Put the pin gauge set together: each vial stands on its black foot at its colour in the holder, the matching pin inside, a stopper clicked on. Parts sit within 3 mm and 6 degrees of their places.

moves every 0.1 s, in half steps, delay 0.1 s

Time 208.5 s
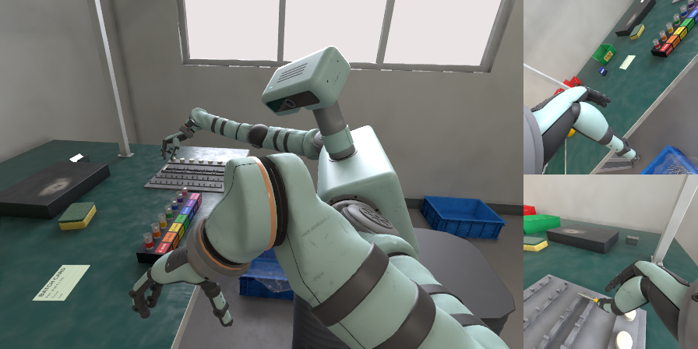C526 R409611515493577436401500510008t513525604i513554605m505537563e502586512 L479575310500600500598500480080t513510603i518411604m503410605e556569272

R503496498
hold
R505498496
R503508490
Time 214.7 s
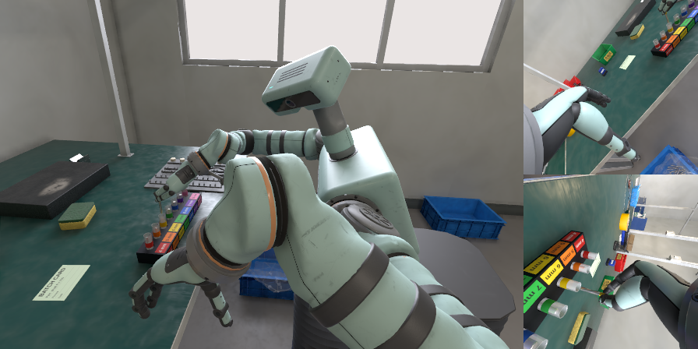C526 R438593406427565522466493406000t513531604i514546606m506537558e488584488 L479575310500600500598500480080t513510603i518411604m503410605e556569272

R500498500499502498500
R499498498499502496500t500502500m500500502
R500510500501500494500
R503528500t501505499i501496499
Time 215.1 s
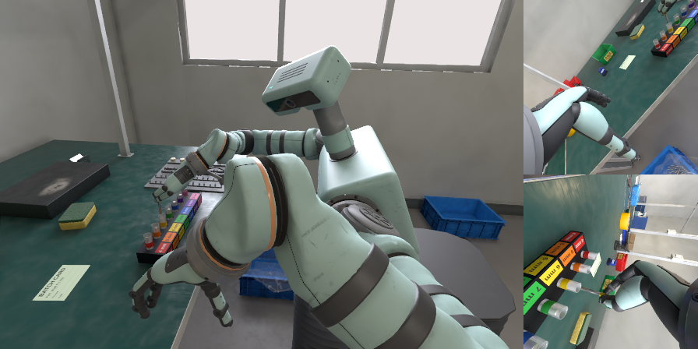C526 R438593405429566522465494406000t513531605i514547605m506537559e487583487 L479575310500600500598500480080t513510603i518411604m503410605e556569272

R503540500t500504499m500500499
R503538500i500497499
R501528502t500503499
R501514502t500502499i500498499
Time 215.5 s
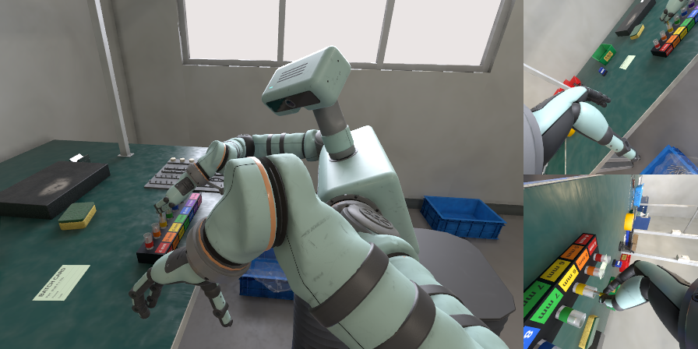C526 R438602405429567522465495406000t513531605i514546605m506537559e488588488 L479575310500600500598500480080t513510603i518411604m503410605e556569272

R503504500m500500501
hold
hold
Rt501505499i501496499
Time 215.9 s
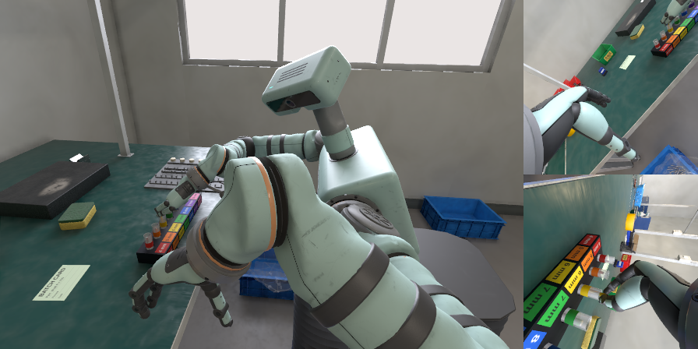C526 R438604405429567522465495406000t513531604i514547605m506537559e488590488 L479575310500600500598500480080t513510603i518411604m503410605e556569272

Rt501506499i501495499m500500499
R502496503m500500498
R504496505t500504499
Rt500503499i500496499
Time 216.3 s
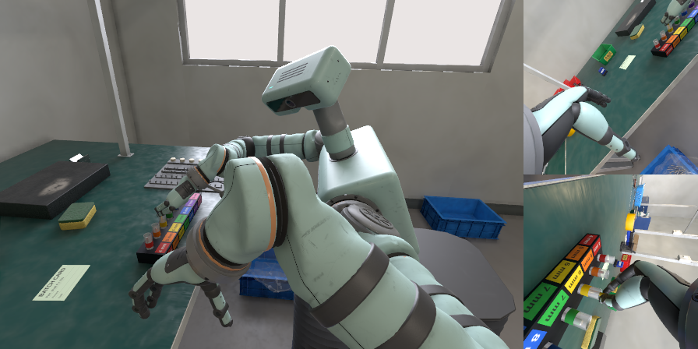C526 R438604406429567522465495406000t513532605i514547606m506537558e489590488 L479575310500600500598500480080t513510603i518411604m503410605e556569272

Ri500497499
Rt500502499
Ri500498499m500500501
hold
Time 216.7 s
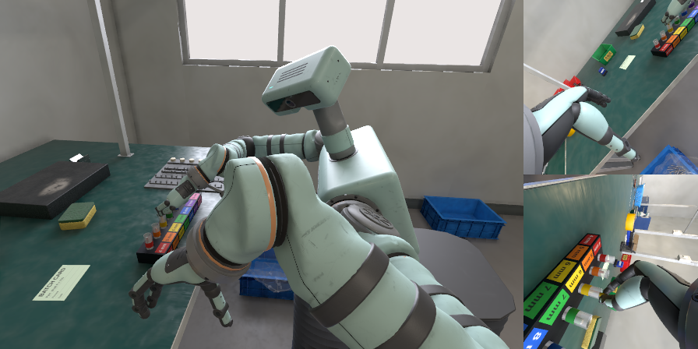C526 R438604406429567522465495406000t513531605i514546606m506537558e489590488 L479575310500600500598500480080t513510603i518411604m503410605e556569272

Rt500501500i500499500
Ri500500501m500500499
Rt500499500i500501500m500500499
Rt500498500i500501499
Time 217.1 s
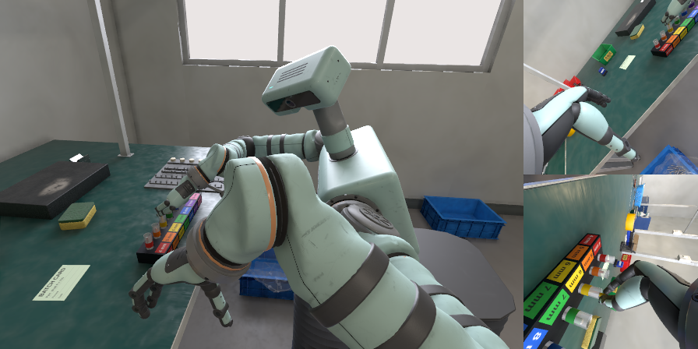C526 R438604406429567522465495406000t513531605i513548607m506537558e489590488 L479575310500600500598500480080t513510603i518411604m503410605e556569272

Rt500497500i500502499
Rt500495500i499507499m500500502
Rm500499503
Ri500504500
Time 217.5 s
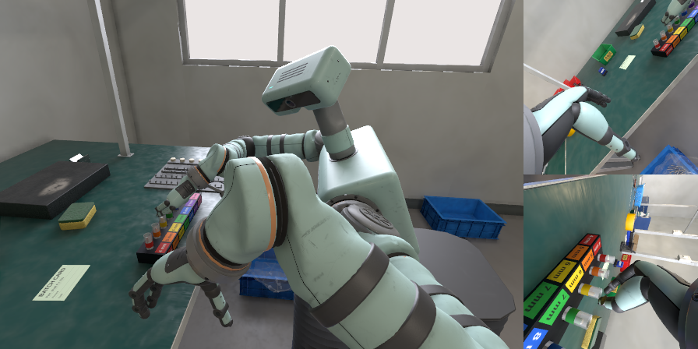C526 R438604406429567522465495406004t513527605i513551605m506537559e489590488 L479575310500600500598500480080t513510603i518411604m503410605e556569272

Rm500500502
Rm500500502
hold
hold
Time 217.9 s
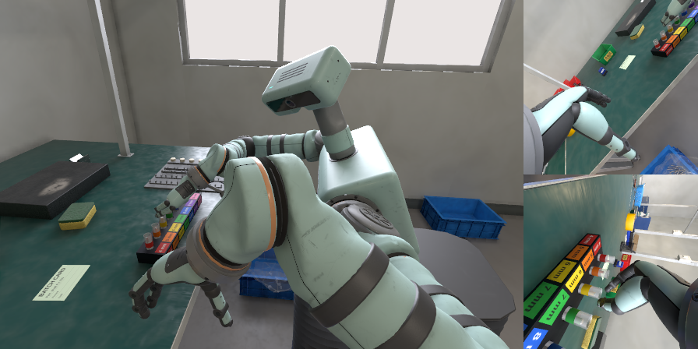C526 R438604406429567522465495406006t513526605i513553606m506536561e489590488 L479575310500600500598500480080t513510603i518411604m503410605e556569272

hold
hold
R504490502
R504476502
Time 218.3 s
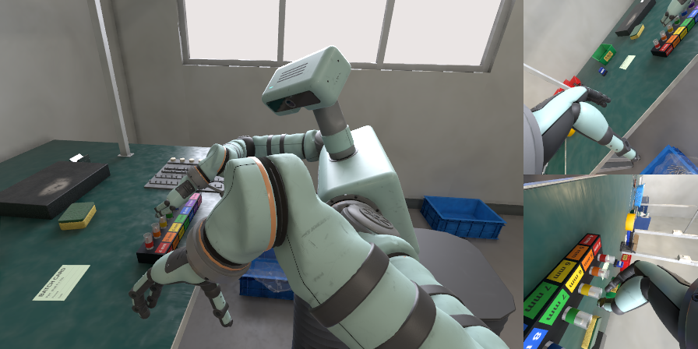C526 R438603406429567522465495406006t513526605i513553606m506536562e489590488 L479575310500600500598500480080t513510603i518411604m503410605e556569272

R503470500
R503474500
R501482502
R501490502
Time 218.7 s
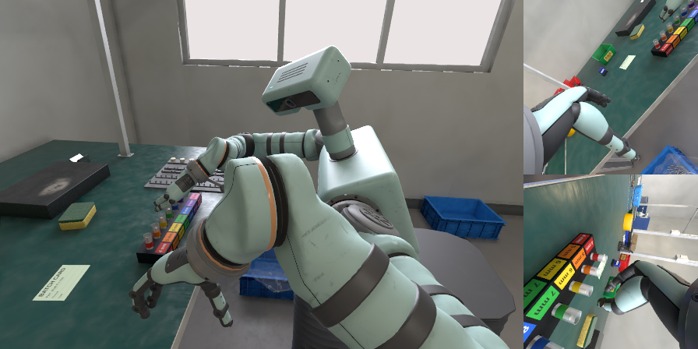C526 R438599406429567522465495406006t513526605i513553606m506536562e488587488 L479575310500600500598500480080t513510603i518411604m503410605e556569272

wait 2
Rt500499500i499502500m499501501
Rt500491502i500511502m499501510
Rt500479502i501523502m498508527
Rt500469500i504528500m499532540
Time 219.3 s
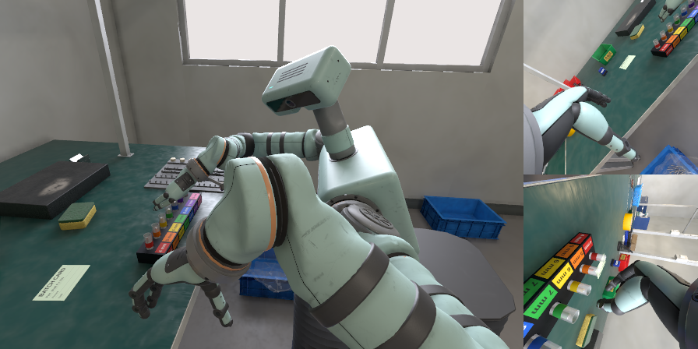C526 R438598406429567522465495406014t513521606i513560607m505536568e488587488 L479575310500600500598500480080t513510603i518411604m503410605e556569272

Rt500472497i505525497m500550533
Ri506515496m501542516
Rm502528503
Rm501511499
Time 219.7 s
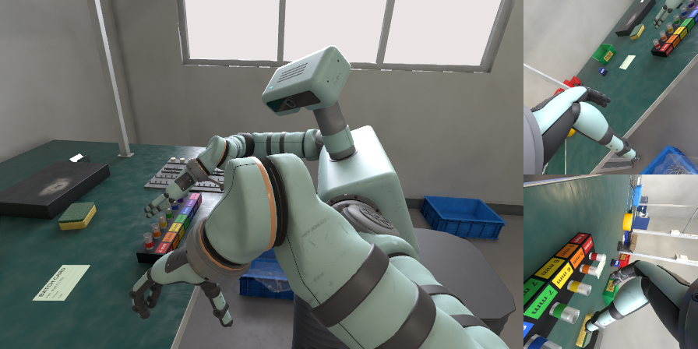C526 R438598406429567522465495406080t513492604i518586605m504582606e488587488 L479575310500600500598500480080t513510603i518411604m503410605e556569272

hold
Rt500502501i501501500m500501500
R505496514497504500500t500509501i500496500m500494500
R511494532495510496500t500511501i500490500m500488500
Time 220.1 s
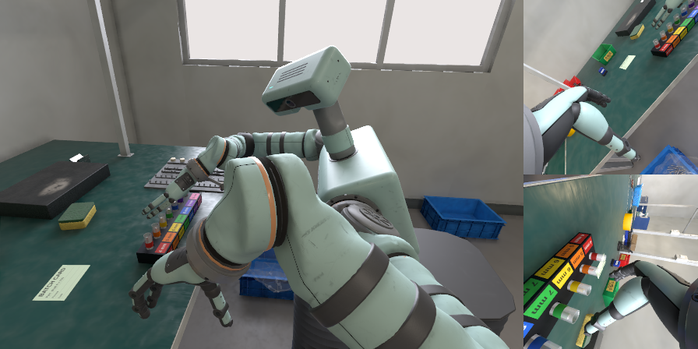C526 R438598407429567523464494407081t513492604i520585606m505588605e488587489 L479575310500600500598500480080t513510603i518411604m503410605e556569272

R518492564487522492500t500511501i500490500
R527490600479536488500t500509500i500490499m500489500
R532490623476542485500t500506500i500490500m500488500
R534490632475546484500i500489500m500488500
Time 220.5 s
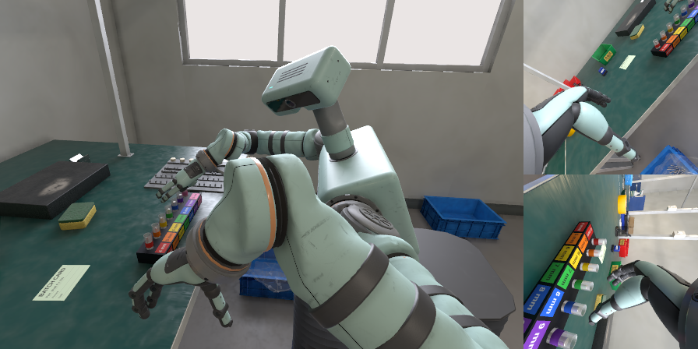C526 R443597423439574527447486416058t513504607i520573605m505575605e492587498 L479575310500600500598500480080t513510603i518411604m503410605e556569272

R534492632475548484500t500501498i500488500m500488500
R534494632475548484500t500507499i500495500
R534494632475546484500t500510500i500495500m500495500
R533496635474546482500t500511500i500497500m500496500
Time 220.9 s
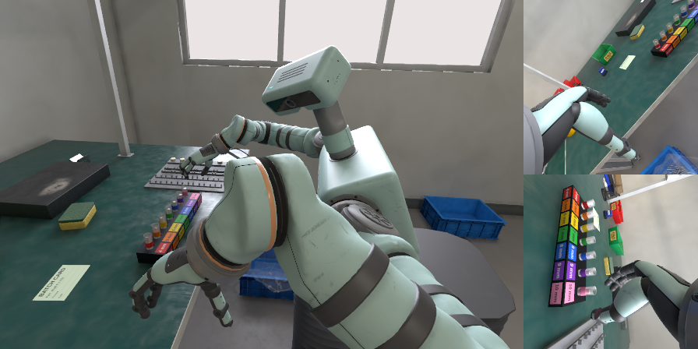C526 R451597451458586529420480443041t513509605i520562605m505562605e506584518 L479575310500600500598500480080t513510603i518411604m503410605e556569272

R534498637472548483500t500501500
R534500637474548485500t500503499i500496499m500496499
R534504637475548484500t500504500i500499500m500499500
R536508635475548484500t500504500i500499500m500499500
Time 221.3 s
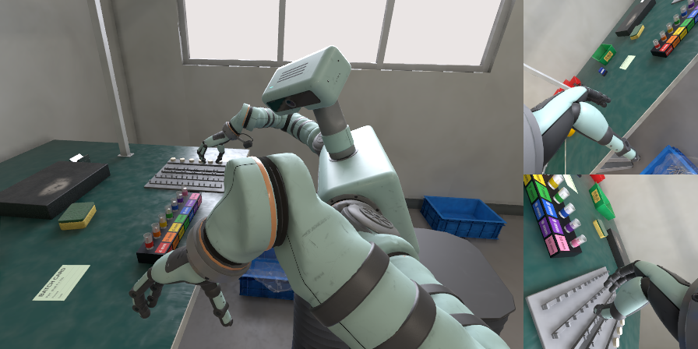C526 R459598480478595521404483478031t513515604i520558605m505558605e531577534 L479575310500600500598500480080t513510603i518411604m503410605e556569272

R535514634475546484500t500505500i500498500m500498500
R534520632475544484500t500501500i500501500m500501500
R529530616479540486500t500501500
R524538592484532489500
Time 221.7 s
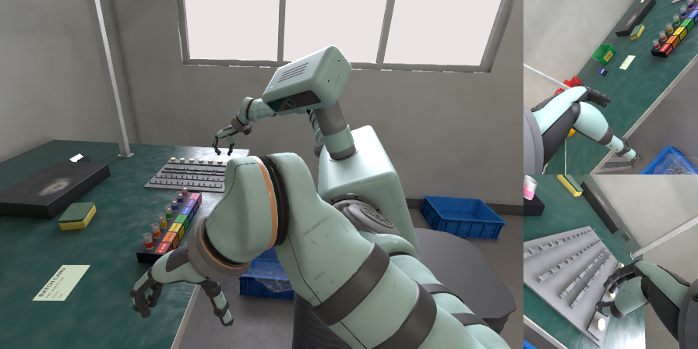C526 R467602509495600506401494514026t513519604i520558605m505558605e557561538 L479575310500600500598500480080t513510603i518411604m503410605e556569272

R517538560490520493500
R510528527496510498500
R504516509
R503504500500500500500
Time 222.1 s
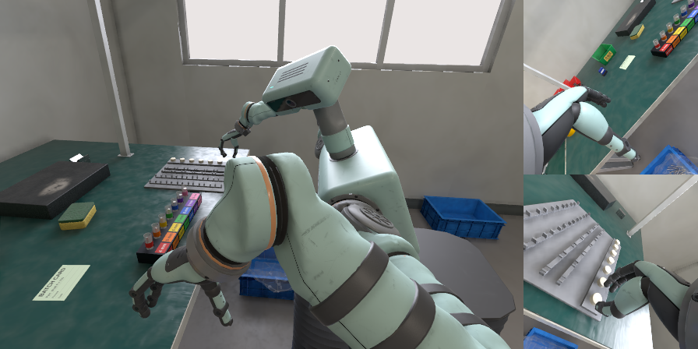C526 R470610519499600500404500527027t513519604i520559605m505559605e563553535 L479575310500600500598500480080t513510603i518411604m503410605e556569272

hold
hold
hold
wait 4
R502510499
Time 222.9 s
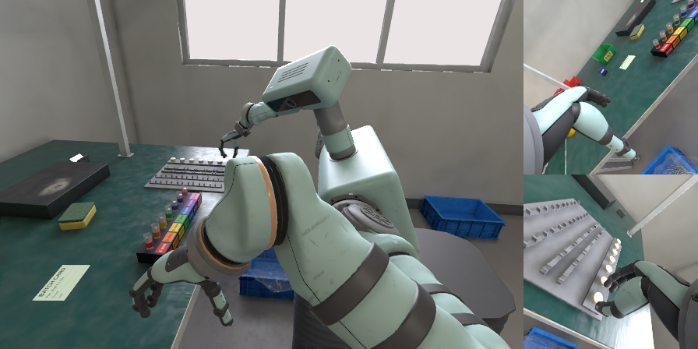C526 R470610519500600500404500527027t513519604i520559605m505559605e563553535 L479575310500600500598500480080t513510603i518411604m503410605e556569272

R502520499
R500522500
R500518500
R503512500502502499500
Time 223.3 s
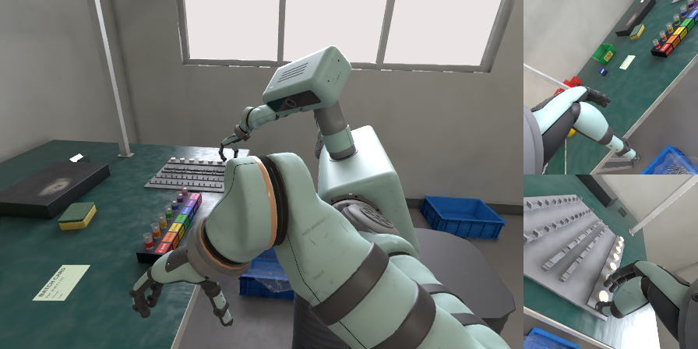C526 R469615519500600500404500527027t513519604i520559605m505559605e562555536 L479575310500600500598500480080t513510603i518411604m503410605e556569272

R503506500
hold
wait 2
Rt500505500i500495500m500495500
hold
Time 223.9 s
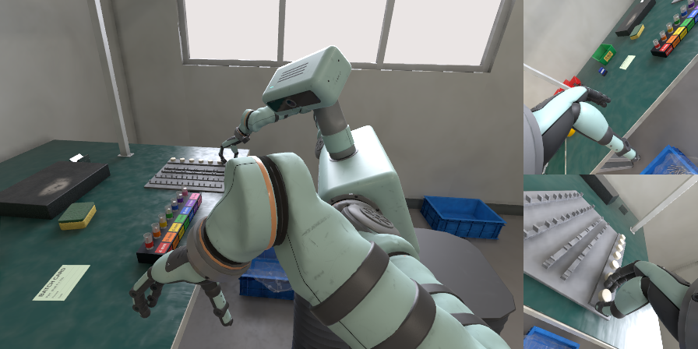C526 R469616519500600500404500528027t513519604i520559605m505559605e561557536 L479575310500600500598500480080t513510603i518411604m503410605e556569272

Rt500505500i500495500m500495500
Rt500504500i500495500m500495500
Rt500504500i500495500m500495500
Rt500499500i500495500m501500500
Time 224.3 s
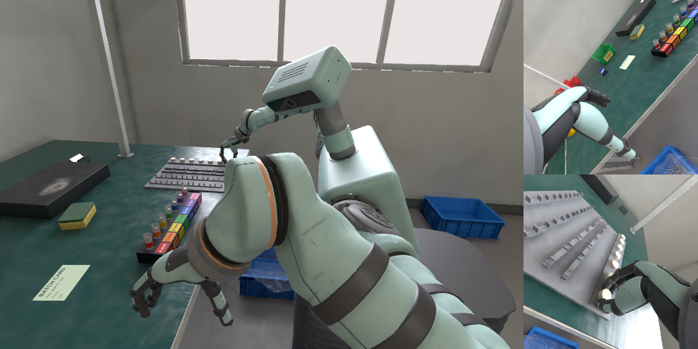C526 R469616519500600500404500528017t513524605i520554605m505554606e561557536 L479575310500600500598500480080t513510603i518411604m503410605e556569272

Rt500503499i500499499m500498499
Rt500509498i499497499m500496498
Rt501514496i499496498m500494497
Rt501511497i499496499m500495498
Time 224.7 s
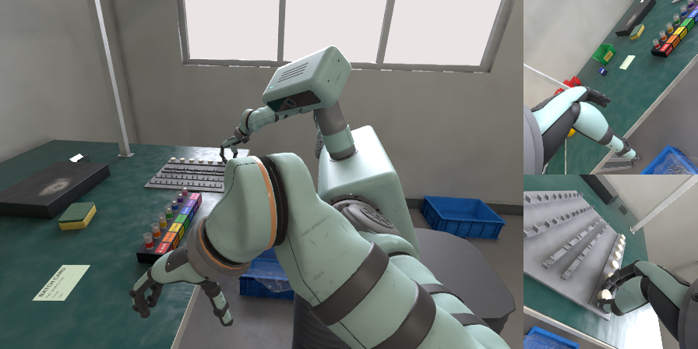C526 R469616519500600500404500528016t513524605i520552605m505553605e561557536 L479575310500600500598500480080t513510603i518411604m503410605e556569272

Ri499495498
Rm500494498
R502488499t500510497
R500472497t501511497
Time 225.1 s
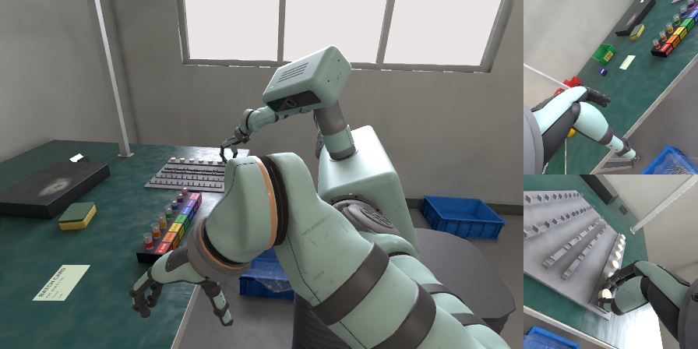C526 R470616519500600500404500528014t513525604i520552605m506553605e561557536 L479575310500600500598500480080t513510603i518411604m503410605e556569272

R494454475500494500500m499494498
R479440438500488500500
R468440409500484500500t501512497i499495499e425572513
R460448393500480500500t501513496i499494498e397574502
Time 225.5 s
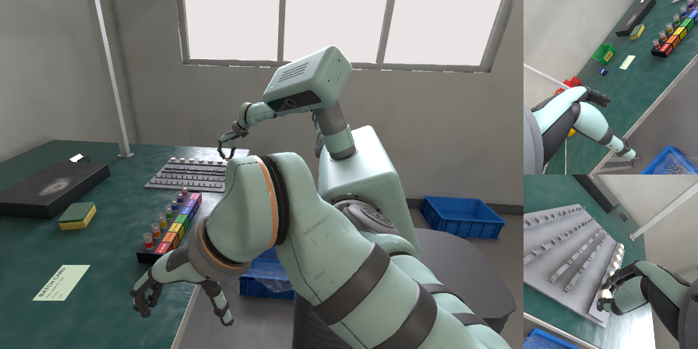C526 R467608512500600500403500524014t513525604i520552605m505552605e558561538 L480575310500600500598500480080t513510603i518411604m503410605e556569272

R457458382500478500500t501514496i499493498m500493497e379566485
R458466379500478500500
R458472379501478502500
R458478379498478501500
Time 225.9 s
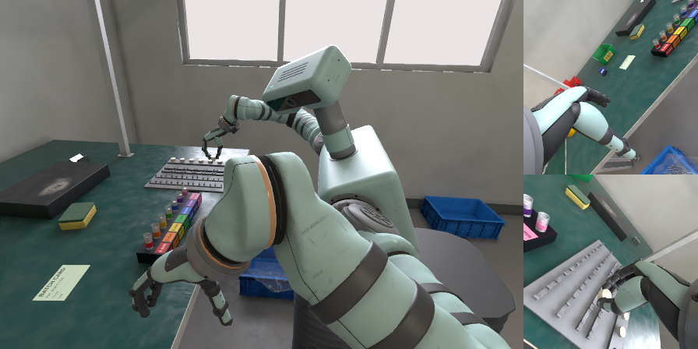C526 R457599488501600501400501508014t513526604i520551605m505552605e533574535 L479575310500600500598500480080t513510603i518411604m503410605e556569272

R458486379498478501500
R458492379498478501500
R460500390498480501500
R469512411498484501500e437526435
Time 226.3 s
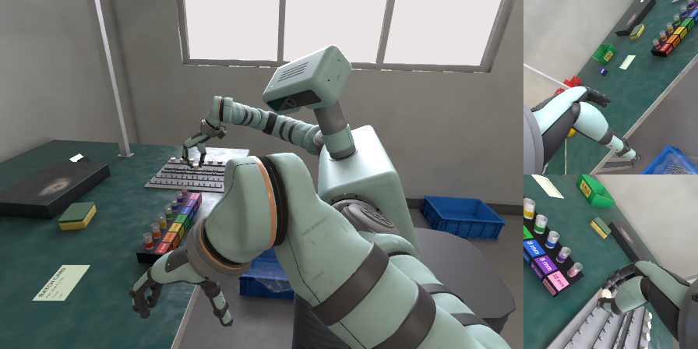C526 R447596461501600501400501491014t513526604i520551605m505552605e509576521 L479575310500600500598500480080t513510603i518411604m503410605e556569272

R479520441498490501500
R491522474
R499514496498498501500
hold
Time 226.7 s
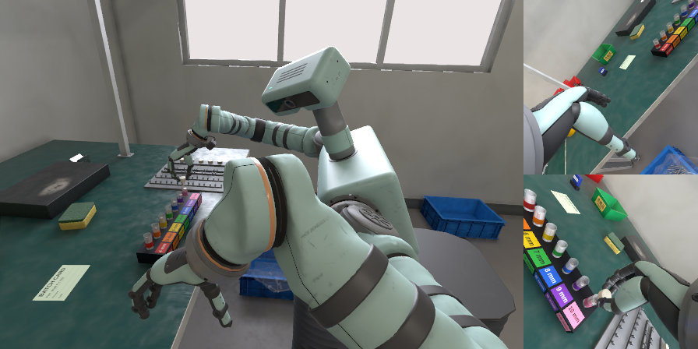C526 R441599446501600501401501483014t513526604i520551605m505552605e500580511 L479575310500600500598500480080t513510603i518411604m503410605e556569272

hold
hold
hold
hold
hold
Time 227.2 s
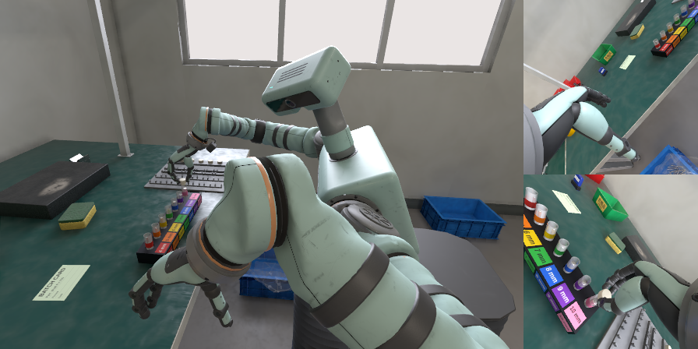C526 R441600446501600500402501483014t513526604i520551605m505552605e500581511 L479575310500600500598500480080t513510603i518411604m503410605e556569272

R502496503
hold
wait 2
R504500502t501520493i499491497m500490496
R504502502t501523491i498489496m500488495
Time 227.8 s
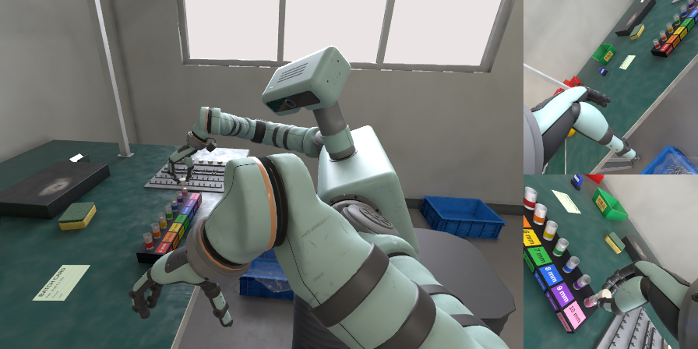C526 R441600447501600500402501483014t513526604i520551605m505552605e500581511 L479575310500600500598500480080t513510603i518411604m503410605e556569272

R504506502t501524490i498488496
R503510500
R503514500m498487494
R503516500
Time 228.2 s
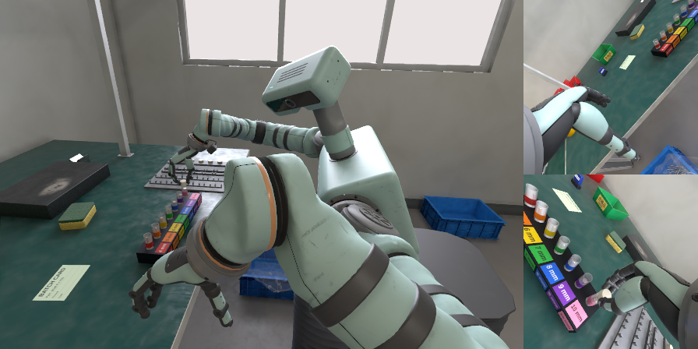C526 R442602447500600500402501483013t513527604i520551605m506553606e501582512 L479575310500600500598500480080t513510603i518411604m503410605e556569272

R503520500
R502526503
R501526504
R500522503
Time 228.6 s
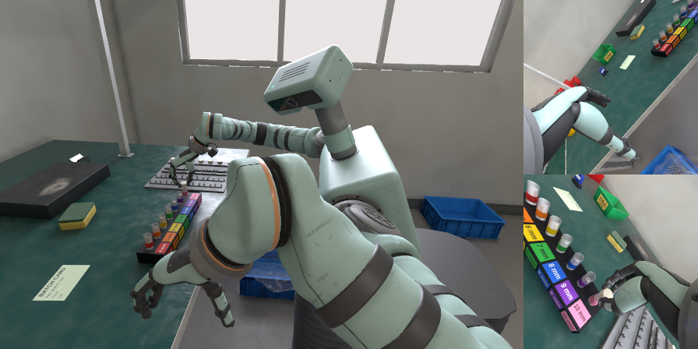C526 R442604447499600500402500483012t512527604i520551605m504552605e501584512 L480575309500600500598500480080t513510603i518411604m503410605e556569272

R500506503
R504482502
R506478501t504520492i498488495m501489495
R504480499
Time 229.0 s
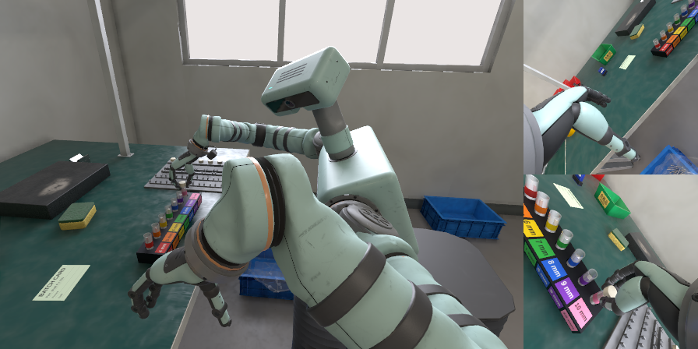C526 R441606447501600500402501483009t512529603i520550605m504550605e501584512 L479575310500600500598500480080t513510603i518411604m503410605e556569272

R503488500
hold
hold
R503490500t503518493i496491496m500490495
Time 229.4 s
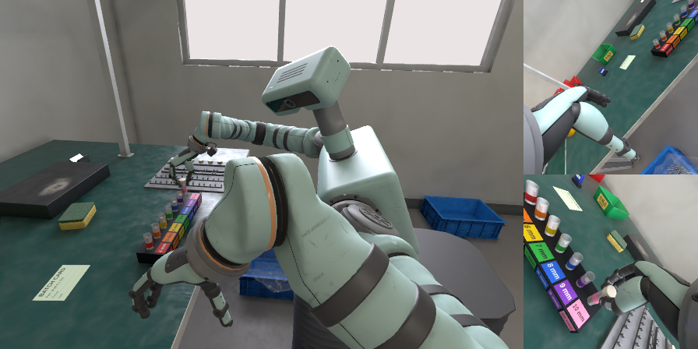C526 R442604447500600500402500483009t512529603i522550605m505551605e501583512 L479575310500600500598500480080t513510603i518411604m503410605e556569272

R503484500t503516494i497492497m500491496
R504486502t503514495m500492496
Rt503513496i498492498m500492497
Rt502508498i498494498m500495498
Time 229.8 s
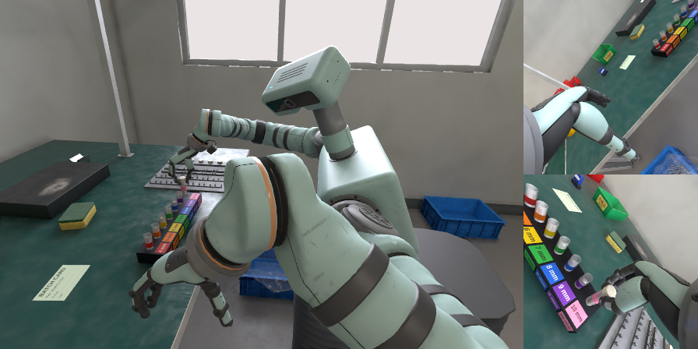C526 R442602447500600501402500483009t513529603i521551605m505551605e501582512 L479575310500600500598500480080t513510603i518411604m503410605e556569272

hold
Rt501508498
Rm500496498
hold
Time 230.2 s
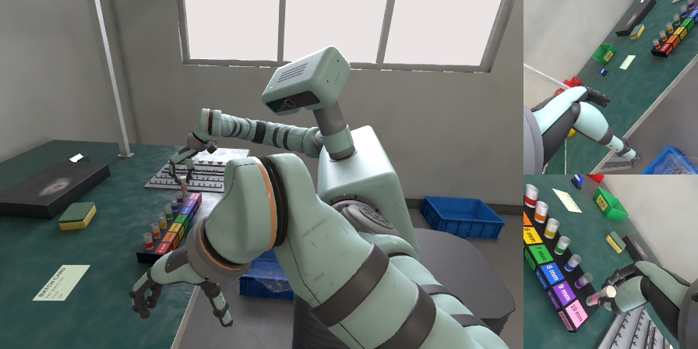C526 R442602447500600500402500483011t514527604i520551605m505550605e501582512 L479575310500600500598500480080t513510603i518411604m503410605e556569272

R501500502
R501510502
R503522500
R503520500t500510497i499495499
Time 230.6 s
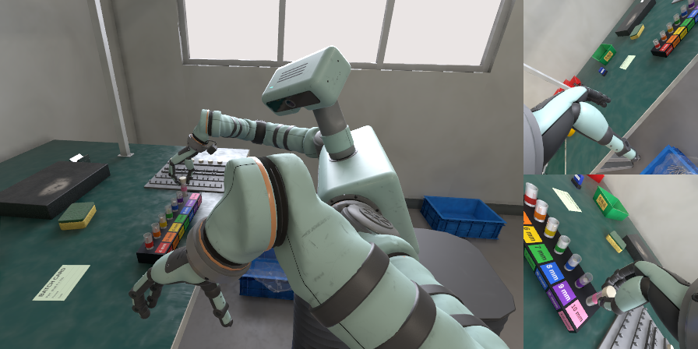C526 R442603447500600500402501483011t514527604i520550605m505550604e501583512 L479575310500600500598500480080t513510603i518411604m503410605e556569272

R503510500
R503504500
hold
hold
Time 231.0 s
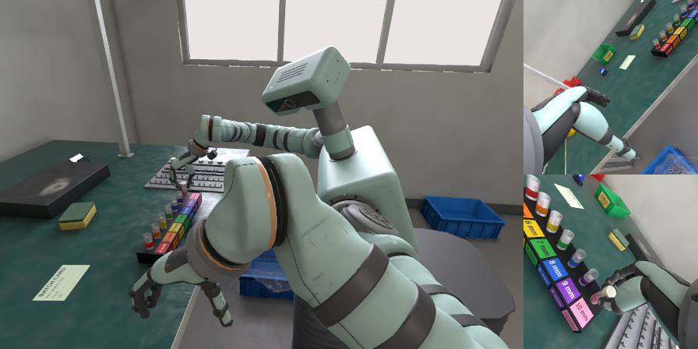C526 R442607447500600500402501483011t513527604i521551606m505550604e501585512 L479575310500600500598500480080t513510603i518411604m503410605e556569272

Rt501508498i499496499
R501496502499498498500t500503500i500499500m500499500
Rt500499500i500501500m500501500
Rt500499500i500501500m500502500
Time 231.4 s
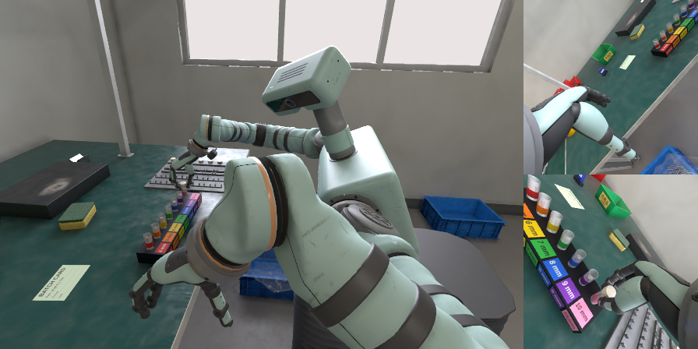C526 R441606447501600500402501482012t513527605i521551606m505551605e501585512 L479575310500600500598500480080t513510603i518411604m503410605e556569272

R504490502t500498500i500502500m500502500
R503482500501502502500t500498500i500502500m500503500
R503480500t500494500i500507500m500506500
R503486500i499506499m500506500
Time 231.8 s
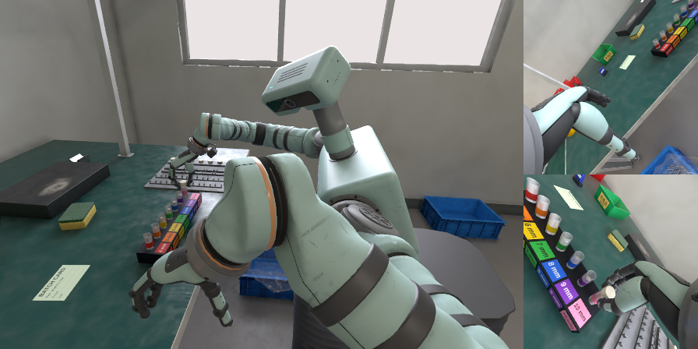C526 R442604447501600500402501483017t513524605i521554606m505554605e501584512 L479575310500600500598500480080t513510603i518411604m503410605e556569272

hold
R501496502
hold
R503496500
hold
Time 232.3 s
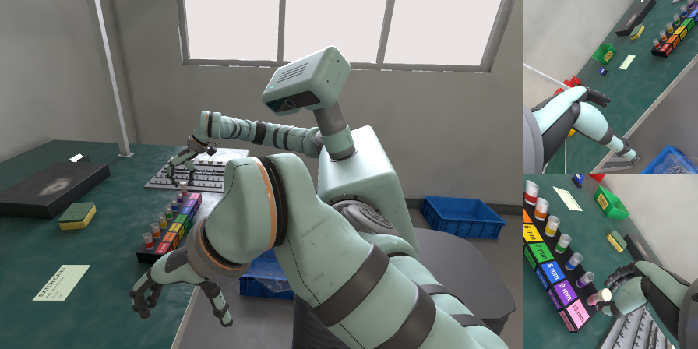C526 R441603447501600500402501483027t513520605i520559605m505559605e501583512 L479575310500600500598500480080t513510603i518411604m503410605e556569272

hold
Rt500506500i500496500m500495500
R501498502499498498500i500490500m500490500
Rt500506500
R504496502500500500500t500505500i500496500m500496500
Rt500503499i500501500m500500499
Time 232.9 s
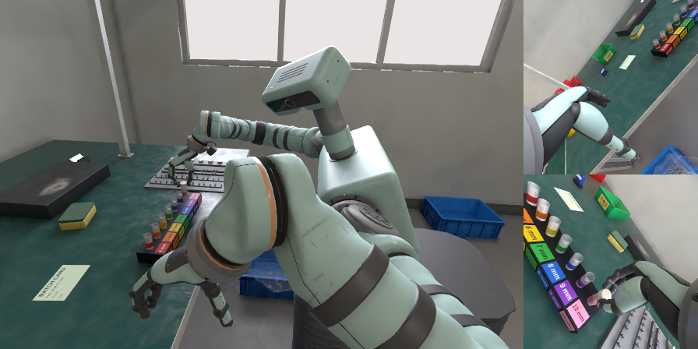C526 R441603447501600500402501482016t513524605i520552605m505552605e501583512 L479575310500600500598500480080t513510603i518411604m503410605e556569272

Rt500509497i499499499m500498498
Rt501513496i499495499m500495498
Rt501513496i499493498m500493498
Rm500492497
